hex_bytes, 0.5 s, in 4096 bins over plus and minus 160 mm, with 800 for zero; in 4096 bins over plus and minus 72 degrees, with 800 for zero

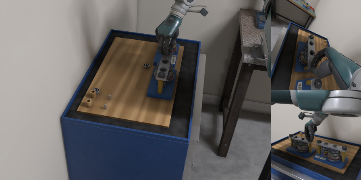R 155 707 1145, -2 100 -1, -64 -2 -77, 19, tips 14 30 124, 24 64 125, 6 64 125, -10 42 57, -22 42 52. Base. Camera 831, 2 62 78, 100 -3 0

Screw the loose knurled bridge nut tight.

8038048028017E4BCBF438008008008008008008008008008058167F77F88097EC800800800
